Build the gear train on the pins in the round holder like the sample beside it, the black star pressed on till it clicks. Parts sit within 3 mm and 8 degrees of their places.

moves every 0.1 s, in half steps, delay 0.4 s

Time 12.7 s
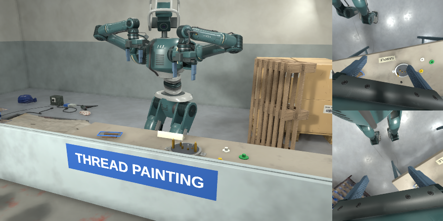C516 R453542658500600500570500428110e394500704 L521553577499600500570500428110e588514608

hold
B501501501
B503504502
B505508505
B508512508
B510515510
B513519512
B515523515
B518526517
B519529519
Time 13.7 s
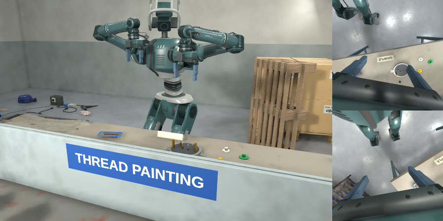C516 R454542654500600500571500429110e395500699 L523553574499600500571500429110e590514605

B521531520
B523534523
B524536524
B525538525
B526540525
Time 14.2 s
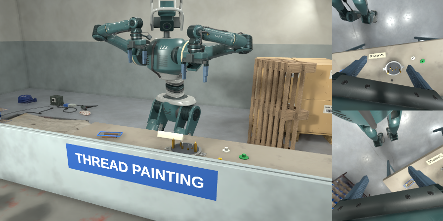C516 R460542637500600500575500433110e398500679 L534553560499600500575500433110e598514596

B527541526
B527541527
B527541527
B527541527
B527541526
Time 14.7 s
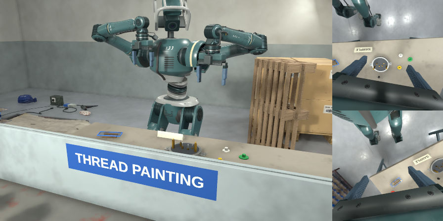C516 R471542611500600500580500440110e406500648 L551553541499600500580500440110e612514582

B526540526
B525538525
B524536524
B523534522
B521532521
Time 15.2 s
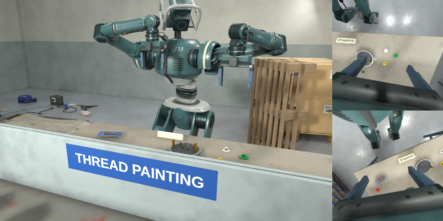C516 R486542584500600500586500448110e418500614 L572553522499600500585500448110e629514569

B519529519
B517526517
B515523515
B514520513
B511516511
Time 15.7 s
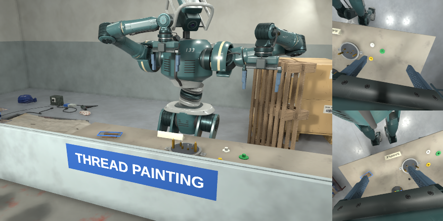C516 R502542561500600500590500456110e431500585 L593553506499600500590500456110e645514558

B508512508
B505508505
B503504502
hold
hold
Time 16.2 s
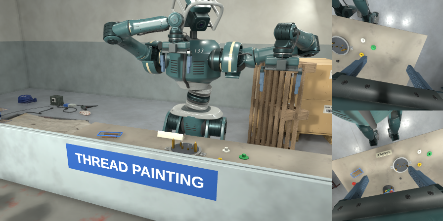C516 R512542547500600500592500460110e440500568 L606553498499600500592500460110e656514552

hold
hold
hold
E497500
E480500
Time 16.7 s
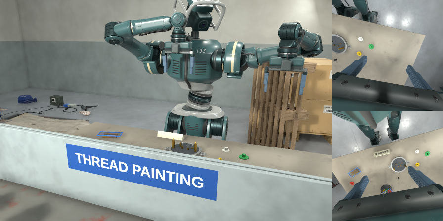C516 R514542545500600500592500461110e442500565 L608553496499600500592500461110e658514551

E449500
E414500
E387500
E374500
E380500
E403500
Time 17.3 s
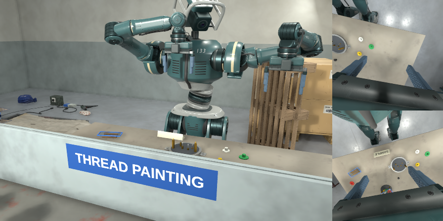C516 R514542545500600500592500461110e442500565 L608553496499600499592500461110e658514551

E438500
hold
hold
hold
hold
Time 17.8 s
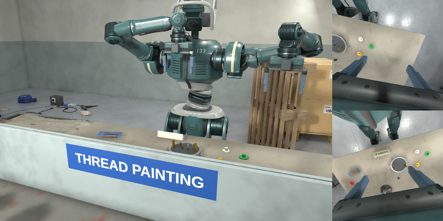C516 R514542545500600500592500461110e442500565 L608553496499600499592500461110e658514551

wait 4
L500504500
L499510503501498502500
L497514503502496504500e504516500
L495518504502494504500e504518500
L493522503502494504500e504518498
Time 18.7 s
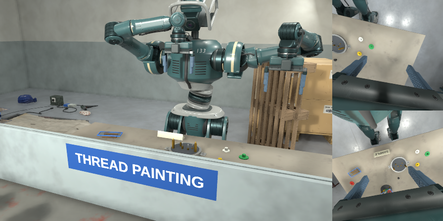C516 R514542545500600500592500461110e442500565 L608553496499600499592500461110e658514551

L491526504502494506500e504520500
L487530506503494507500e506528499
L483534507503496507500e506532498
L476534506503496507500e501528491
L470536506503496507500e499530487
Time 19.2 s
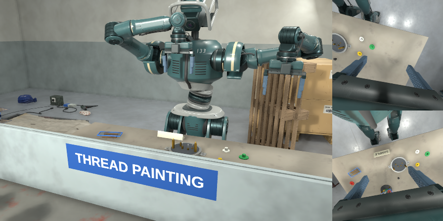C516 R514542545500600500592500461110e442500565 L607557497497600501593503465110e659517551

L465536509503496507500e498530486
L461536510502498506500e497528482
L457536512502500506500e495526478
L453534512502500506500e492524475
L451530512504502505500
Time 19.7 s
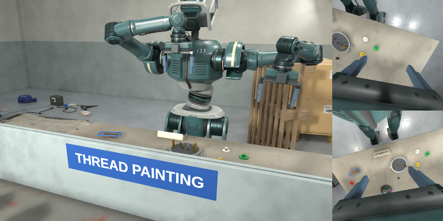C516 R514542545500600500592500461110e442500565 L602566499490599503595510469110e659524550

L449528513
L450526515501504502500e485518470
Re500498500 L452524516500506500500e483502470
L457520516499506498500e483494470
Re501498502 L455518517498506496500e479490466
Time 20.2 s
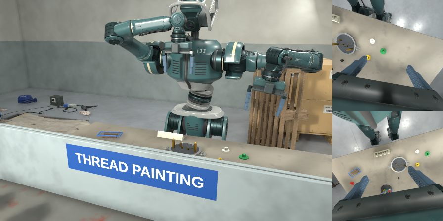C516 R514542545500600500592500461110e442500565 L591575501485599506594516470110e657531544

Re501500502 L460518517498506494500e479486467
L472514516498504494500e481488476
L478512516497504493500e482484479
L484512513497502493500e483480481
L488510512497502493500e487478484
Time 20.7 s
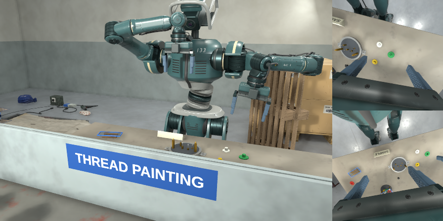C516 R514542545500600500592500461110e442500565 L579581505486599507593515466110e653533536

L493508509495502493500e486478488
L497506508495502493500e490476491
L499504507497500493500
L500504504498500494500e490484491
L502504504498500494500e493484494
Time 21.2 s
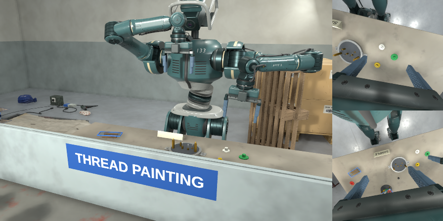C516 R514542545500600500592500461110e442500565 L573584509493600504593508463110e648528530

L503502503e496482500
L503502503498498496500e497488499
Le499498498
hold
hold
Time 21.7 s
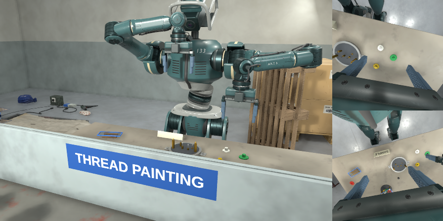C516 R514542545500600500592500461110e442500565 L573585511499600501593502462110e646523528

hold
R480500504500500500460 L493516503500500500460
R457500507500500500460 L485538506500500500460
R429500511500500500460 L474564511500502500460
R410500515 L469580513500502500460
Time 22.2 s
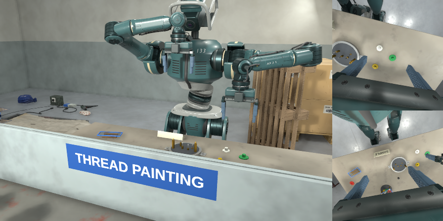C516 R514542545500600500592500461110e442500565 L573585511500600500593500463110e646522528

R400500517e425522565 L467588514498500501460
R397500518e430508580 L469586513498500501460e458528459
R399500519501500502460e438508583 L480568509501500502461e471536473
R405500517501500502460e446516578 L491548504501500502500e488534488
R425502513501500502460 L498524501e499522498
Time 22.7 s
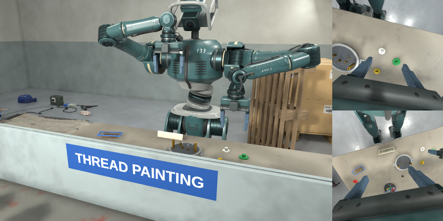C516 R501542547501600500592499461110e431504572 L569597513500600500593500462078e640523522

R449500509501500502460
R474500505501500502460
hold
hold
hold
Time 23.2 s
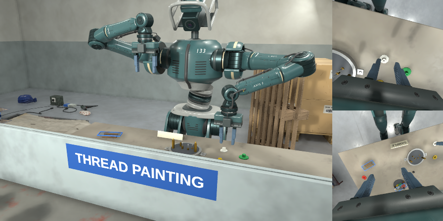C516 R476542551500600500592499461070e416508591 L564613515500600500593500463033e634530515

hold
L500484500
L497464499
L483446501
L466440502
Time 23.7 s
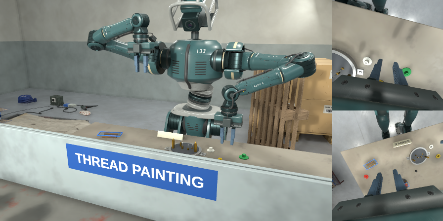C516 R473542552500600500592500461030e414509594 L564613515500600500593500463030e634530516

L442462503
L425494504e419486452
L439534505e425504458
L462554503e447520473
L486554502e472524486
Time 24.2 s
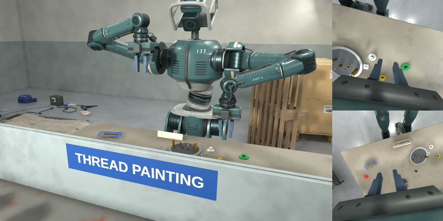C516 R473542552500600500592500461030e414509594 L561603515500600500593500463030e633527515

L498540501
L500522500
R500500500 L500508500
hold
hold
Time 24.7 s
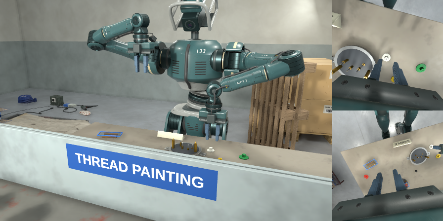C516 R473542552500600500592500461030e414509594 L548610516500600500593500463030e617528506

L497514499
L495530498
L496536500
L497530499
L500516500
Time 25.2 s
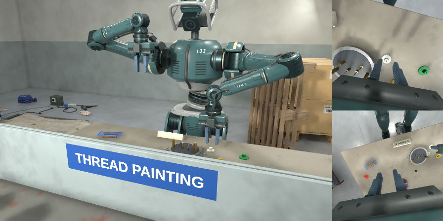C516 R473542552500600500592500461030e414509594 L548613515500600500593500463030e617530506

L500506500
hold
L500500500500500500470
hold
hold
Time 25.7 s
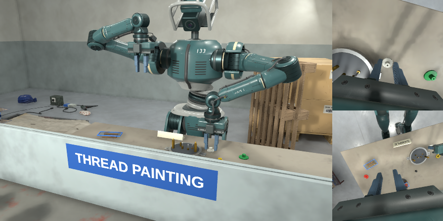C516 R473542552500600500592500461030e414509594 L548620515500600500593500463030e615533505

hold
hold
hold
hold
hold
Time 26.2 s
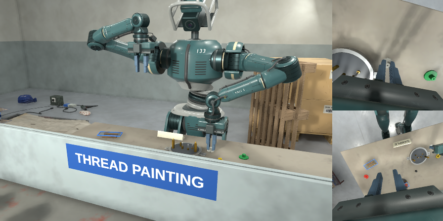C516 R473542552500600500592500461030e414509594 L548620515500600500593500463011e615533505

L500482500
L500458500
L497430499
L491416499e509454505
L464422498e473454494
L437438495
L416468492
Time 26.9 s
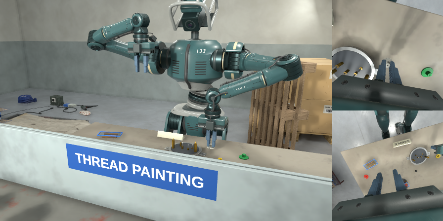C516 R473542552500600500592500461030e414509594 L548614515500600500593500463011e616532505

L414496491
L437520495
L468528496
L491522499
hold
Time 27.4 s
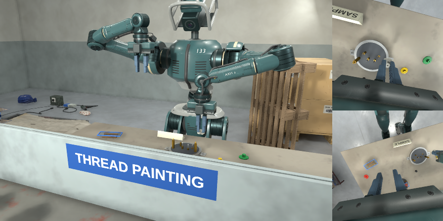C516 R473542552500600500592500461030e414509594 L534599514500600500593500463011e607523503

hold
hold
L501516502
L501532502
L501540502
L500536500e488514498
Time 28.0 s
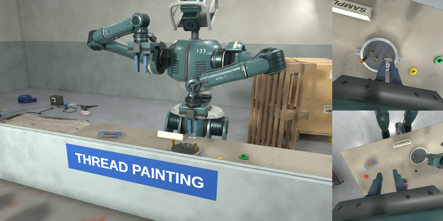C516 R473542552500600500592500461030e414509594 L528603513500600500593500463011e598526501

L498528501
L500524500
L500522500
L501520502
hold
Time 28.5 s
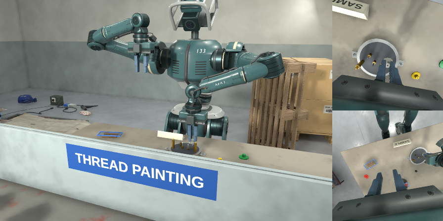C516 R473542552500600500592500461030e414509594 L528610514500600500593500463011e596529501

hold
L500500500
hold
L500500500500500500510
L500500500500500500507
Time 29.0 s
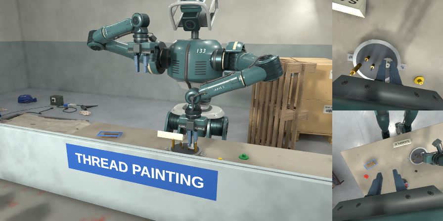C516 R473542552500600500592500461030e414509594 L528615514500600500593500463011e595532500

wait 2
L500496500
L500480500
L503458497
L514436483500502500500
L533426466500504500512
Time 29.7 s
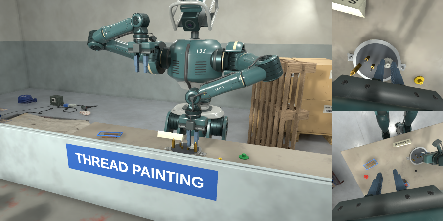C516 R473542552500600500592500461030e414509594 L528615514500600500593500463018e595532500

L553448447500510500500e568468516
L569476433500514500500
L577496426499516498500
L575508426501516497500
L565532437502514499500
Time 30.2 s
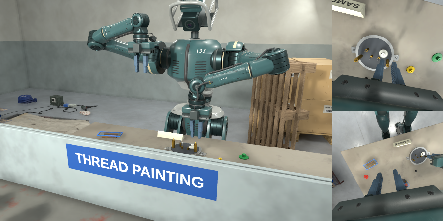C516 R473542552500600500592500461030e414509594 L532602509500600500592500461024e602526502

L548554455500510500500
L528558475
L510548489e497514497
L501528497
hold
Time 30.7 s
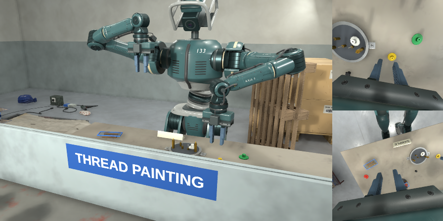C516 R473542552500600500592500461030e414509594 L550605492500600501586501449030e619526507

hold
hold
hold
hold
L500514500
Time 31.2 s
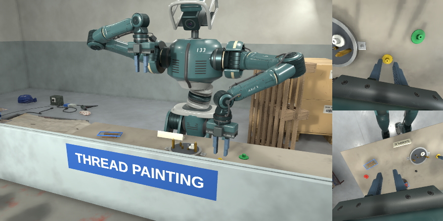C516 R473542552500600500592500461030e414508594 L552613490500600500585500448030e619530507

L498528501
L498534501
L498528501
L500516500
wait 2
L500500500500500500470
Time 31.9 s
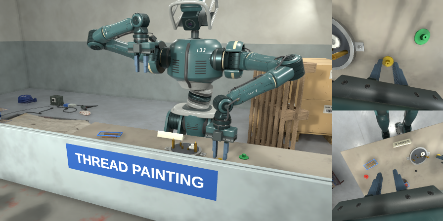C516 R473542552500600500592500461030e414508594 L552618490500600500585500448030e618532506

hold
hold
hold
hold
hold
hold
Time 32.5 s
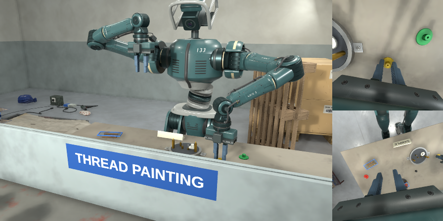C516 R473542552500600500592500461030e414508594 L552619490500600500585500448017e618533506

hold
L500478500
L500452500
L494424502e511464506
L486410508500502500500e504458505
L477424517500514500500
L467452525502526499500
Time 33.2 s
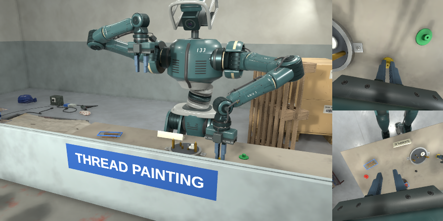C516 R473542552500600500592500461030e414508594 L552618490500600500585500448011e618532506

L456476530502534499500
L450490535500538500500
L445498539500538500500
L443500540500538500500
L445500539500538500500e444496485
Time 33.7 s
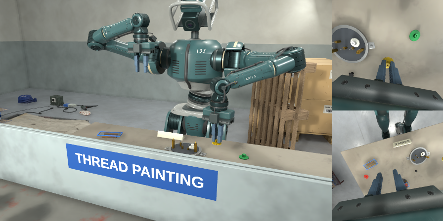C516 R473542552500600500592500461030e414509594 L548600493500600500580500440011e618524507

L445500539501538502500e447492488
L445500539501538502500
L449502537500534500500
L462510527500526500500
L478518516500514500500
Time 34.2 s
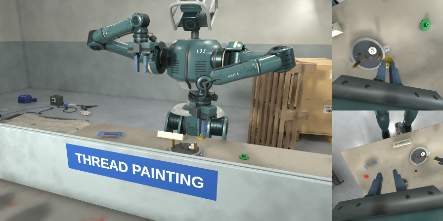C516 R473542552500600500592500461030e414509594 L534599502500600500555500417011e606524503

L492516506501506502500
hold
L500500500500500500500
hold
L500502500
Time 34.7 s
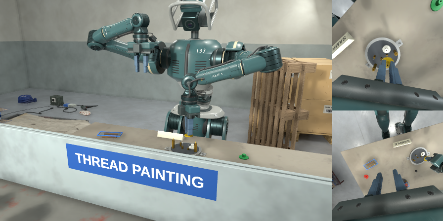C516 R473542552500600500592500461030e414509594 L523600510500600500532500405011e594524501

L503518501
L501534502
L501540502
L500536500
L501530502
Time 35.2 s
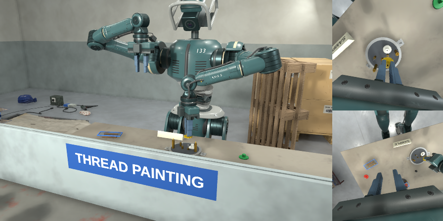C516 R473542552500600500592500461030e414509594 L523601511500600500531500405011e594525501

L500524500
L500522500e491504499
L501520502e496504500
L501512502
hold
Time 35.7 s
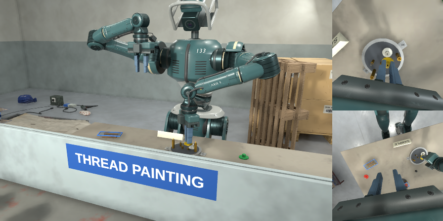C516 R473542552500600500592500461030e414509594 L523610511500600500531500405011e592530500

hold
hold
L501500502500500500510
L501500502502500499507
hold
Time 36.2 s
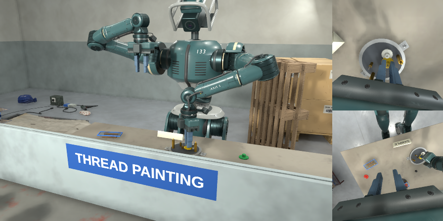C516 R473542552500600500592500461030e414509594 L523614511500600500531500405011e591531500

L499500498500500500500
L499496498
L500480500
L504458498
L525440493
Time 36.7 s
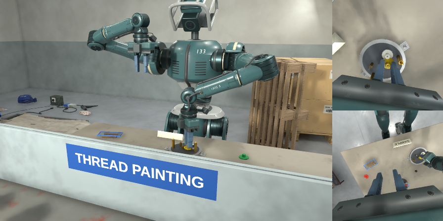C516 R473542552500600500592500461030e414509594 L523614511500600500531500405018e591531500

L552434489500500500512
L578454484
L595480479e598482525
L603496477
L605498477
